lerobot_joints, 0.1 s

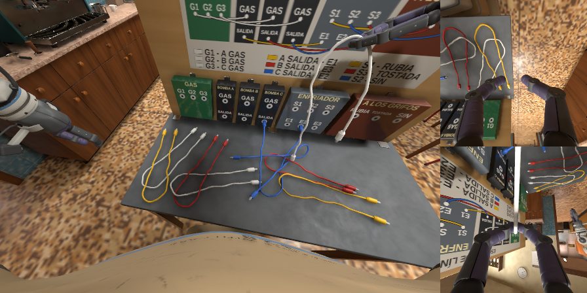R joints 125 67 -82 100 -70 30 2, 450 -289 448, 50 63 -60, -78 62 0, 0, tips 0 -3 145, 0 7 146. L joints 145 60 -127 129 -76 17 55, 339 362 244, 20 -4 -98, 17 99 0, 27, tips 0 22 146, 0 -22 147. Torso joints 529. Base. Head 0 54. Camera 92 0 568, 58 0 -81, 0 -100 0
{"right_j1.pos": 124.6, "right_j2.pos": 67.1, "right_j3.pos": -81.9, "right_j4.pos": 100.1, "right_j5.pos": -69.6, "right_j6.pos": 30.2, "right_j7.pos": 1.9, "right_grip.pos": 0, "right_thumb_x.pos": 0.0, "right_thumb_y.pos": -3.0, "right_thumb_z.pos": 144.6, "right_index_x.pos": 0.0, "right_index_y.pos": 6.5, "right_index_z.pos": 145.8, "left_j1.pos": 145.2, "left_j2.pos": 60.3, "left_j3.pos": -127.5, "left_j4.pos": 129.3, "left_j5.pos": -76.2, "left_j6.pos": 16.6, "left_j7.pos": 54.8, "left_grip.pos": 21, "left_thumb_x.pos": 0.0, "left_thumb_y.pos": 21.9, "left_thumb_z.pos": 146.0, "left_index_x.pos": 0.0, "left_index_y.pos": -21.7, "left_index_z.pos": 146.6, "t1.pos": 528.9, "forward.pos": 0.0, "left.pos": 0.0, "turn_left.pos": 0.0, "pan.pos": -0.1, "tilt.pos": 54.1}

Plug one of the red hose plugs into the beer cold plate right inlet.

{"right_j1.pos": 124.7, "right_j2.pos": 66.6, "right_j3.pos": -81.5, "right_j4.pos": 99.1, "right_j5.pos": -69.4, "right_j6.pos": 30.2, "right_j7.pos": 1.6, "right_grip.pos": 0, "right_thumb_x.pos": 0.0, "right_thumb_y.pos": 23.9, "right_thumb_z.pos": 126.2, "right_index_x.pos": 0.0, "right_index_y.pos": -33.6, "right_index_z.pos": 115.9, "left_j1.pos": 145.2, "left_j2.pos": 60.4, "left_j3.pos": -127.5, "left_j4.pos": 129.3, "left_j5.pos": -76.2, "left_j6.pos": 16.7, "left_j7.pos": 54.8, "left_grip.pos": 21, "left_thumb_x.pos": 0.0, "left_thumb_y.pos": 22.6, "left_thumb_z.pos": 145.7, "left_index_x.pos": 0.0, "left_index_y.pos": -21.3, "left_index_z.pos": 146.0, "t1.pos": 528.9, "forward.pos": 0.0, "left.pos": 0.0, "turn_left.pos": 0.0, "pan.pos": -0.1, "tilt.pos": 54.0}
